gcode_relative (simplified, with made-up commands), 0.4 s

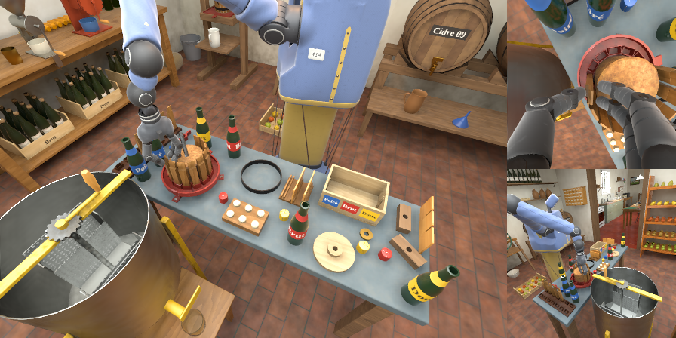R 657 -553 178, 0 0 -100, -74 67 1, 18, tips 0 -21 177, 15 19 178, -15 19 178. Base. Camera 1216 -144 824, -65 -10 -75, -17 99 1

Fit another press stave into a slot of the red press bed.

G91 G1 X0.4 Y-0.1 Z18.0 A0.0 B0.0 C0.0 S19.2
